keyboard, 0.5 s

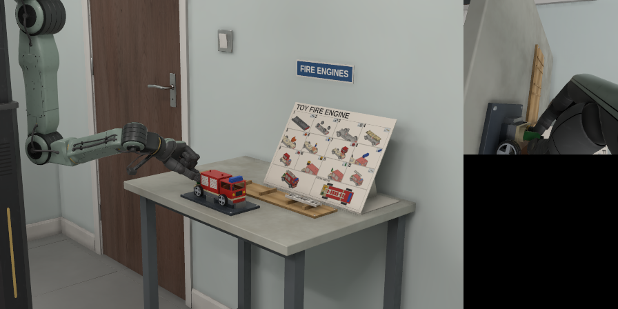R -110 578 2056, 78 63 -3, 9 -5 99, 0, tips 20 43 149, 22 69 150, 8 54 75, -14 52 67. Base. Camera 648, 0 24 97, 100 0 0

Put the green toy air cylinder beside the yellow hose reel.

> f5
